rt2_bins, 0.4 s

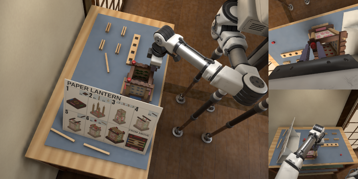R 517 186 999, 0 0 -100, 1 100 0, 25. Base. Camera 575 753 1852, 1 -44 -90, -97 -21 10

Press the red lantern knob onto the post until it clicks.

0 128 128 140 128 128 128 198 128 128 128
